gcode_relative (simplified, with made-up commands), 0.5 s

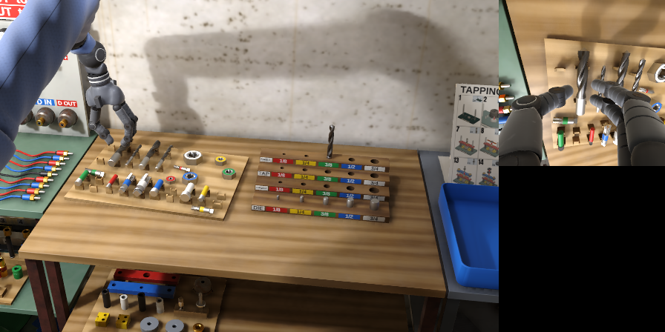R 621 -866 78, -14 -10 -99, -79 -59 17, 30, tips 0 -27 177, 15 26 178, -15 26 178. Base. Camera -827 -118 967, 64 -56 -53, -66 -76 1

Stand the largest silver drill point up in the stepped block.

G91 G1 X-5.1 Y-3.1 Z-26.5 A0.3 B-0.5 C0.5 S29.7
